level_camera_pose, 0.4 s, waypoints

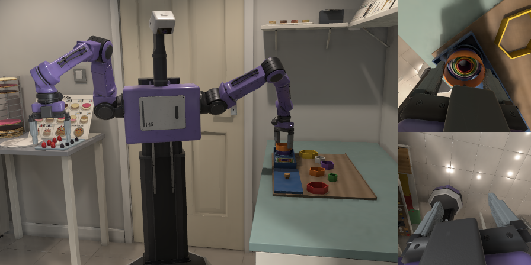R -493 280 1302, 0 100 0, -99 0 -14, 94. L 427 495 2038, 0 100 0, 58 0 -81, 79. Camera 1344, 0 20 98, 100 2 0
R377570576500600500401500486094 L607624760500600500558500419079

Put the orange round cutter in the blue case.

L607631760500600500558500419070
